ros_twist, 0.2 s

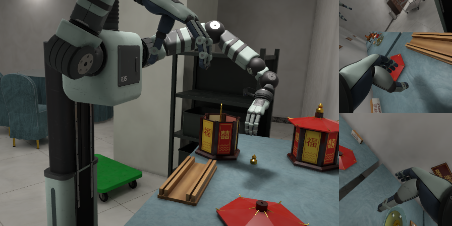R 428 -365 460, 0 0 -100, 100 0 0, 81, tips 13 -10 103, 18 89 104, 3 90 105, -11 90 102. L 508 219 196, -2 -5 -100, 19 98 -5, 49, tips 13 -9 104, 18 -70 105, 3 -70 105, -10 -71 102. Base. Camera 609 -867 487, -35 91 -22, 93 37 4

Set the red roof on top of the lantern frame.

right_twist: {linear: {x: 0.000, y: 0.000, z: 0.000}, angular: {x: 0.00, y: 0.00, z: 0.00}}
right_gripper: {position: 0.081}
right_thumb: {thumb_x: 0.000, thumb_y: 0.000, thumb_z: 0.000}
right_index: {index_x: 0.000, index_y: 0.000, index_z: 0.000}
right_middle: {middle_x: 0.000, middle_y: 0.000, middle_z: 0.000}
right_ring: {ring_x: 0.000, ring_y: 0.000, ring_z: 0.000}
left_twist: {linear: {x: 0.064, y: -0.261, z: -0.068}, angular: {x: 0.07, y: 0.00, z: 0.97}}
left_gripper: {position: 0.051}
left_thumb: {thumb_x: 0.000, thumb_y: 0.000, thumb_z: 0.000}
left_index: {index_x: 0.000, index_y: 0.000, index_z: 0.000}
left_middle: {middle_x: 0.000, middle_y: 0.000, middle_z: 0.000}
left_ring: {ring_x: 0.000, ring_y: 0.000, ring_z: 0.000}
cmd_vel: {linear: {x: 0.000, y: 0.000}, angular: {z: 0.00}}
